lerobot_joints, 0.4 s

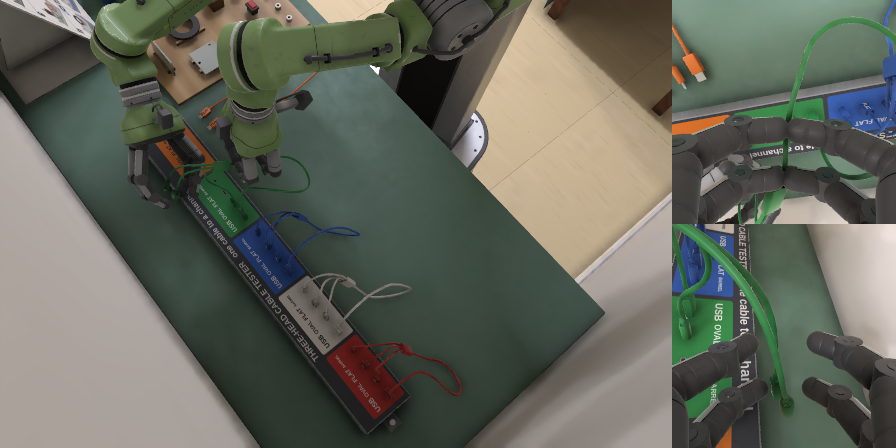R joints 8 9 40 38 76 -81 14, 669 -94 74, 44 69 -58, 90 -33 29, 32, tips 19 -24 146, 18 24 147, -18 21 146, -18 -20 146. L joints -23 15 45 53 130 135 37, 571 -15 139, 10 -5 -99, 44 90 0, 0, tips 18 8 131, 18 -5 131, -18 -6 131, -18 7 131. Torso joints 735. Base. Camera 856 308 980, -32 -17 -93, -61 79 6
{"right_j1.pos": 8.2, "right_j2.pos": 9.2, "right_j3.pos": 40.2, "right_j4.pos": 37.6, "right_j5.pos": 76.3, "right_j6.pos": -80.8, "right_j7.pos": 13.9, "right_grip.pos": 26, "right_thumb_x.pos": 18.7, "right_thumb_y.pos": -24.4, "right_thumb_z.pos": 145.7, "right_index_x.pos": 18.4, "right_index_y.pos": 23.9, "right_index_z.pos": 147.4, "right_middle_x.pos": -18.4, "right_middle_y.pos": 20.9, "right_middle_z.pos": 146.5, "right_ring_x.pos": -18.4, "right_ring_y.pos": -20.5, "right_ring_z.pos": 146.4, "left_j1.pos": -23.3, "left_j2.pos": 15.2, "left_j3.pos": 44.9, "left_j4.pos": 52.6, "left_j5.pos": 130.1, "left_j6.pos": 134.7, "left_j7.pos": 37.3, "left_grip.pos": 0, "left_thumb_x.pos": 18.0, "left_thumb_y.pos": 8.2, "left_thumb_z.pos": 131.3, "left_index_x.pos": 18.4, "left_index_y.pos": -5.1, "left_index_z.pos": 131.5, "left_middle_x.pos": -18.4, "left_middle_y.pos": -6.3, "left_middle_z.pos": 131.3, "left_ring_x.pos": -18.4, "left_ring_y.pos": 6.8, "left_ring_z.pos": 131.2, "t1.pos": 734.7, "forward.pos": 0.0, "left.pos": 0.0, "turn_left.pos": 0.0}

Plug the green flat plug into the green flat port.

{"right_j1.pos": 8.2, "right_j2.pos": 9.2, "right_j3.pos": 40.2, "right_j4.pos": 37.6, "right_j5.pos": 76.3, "right_j6.pos": -80.8, "right_j7.pos": 13.9, "right_grip.pos": 21, "right_thumb_x.pos": 18.7, "right_thumb_y.pos": -21.7, "right_thumb_z.pos": 145.8, "right_index_x.pos": 18.4, "right_index_y.pos": 21.9, "right_index_z.pos": 146.4, "right_middle_x.pos": -18.4, "right_middle_y.pos": 19.3, "right_middle_z.pos": 146.4, "right_ring_x.pos": -18.4, "right_ring_y.pos": -19.5, "right_ring_z.pos": 146.2, "left_j1.pos": -23.3, "left_j2.pos": 15.1, "left_j3.pos": 45.0, "left_j4.pos": 52.7, "left_j5.pos": 130.1, "left_j6.pos": 134.6, "left_j7.pos": 37.3, "left_grip.pos": 0, "left_thumb_x.pos": 18.1, "left_thumb_y.pos": -6.5, "left_thumb_z.pos": 120.5, "left_index_x.pos": 18.4, "left_index_y.pos": 16.7, "left_index_z.pos": 114.6, "left_middle_x.pos": -18.4, "left_middle_y.pos": 15.7, "left_middle_z.pos": 114.7, "left_ring_x.pos": -18.4, "left_ring_y.pos": -13.9, "left_ring_z.pos": 115.6, "t1.pos": 734.7, "forward.pos": 0.0, "left.pos": 0.0, "turn_left.pos": 0.0}
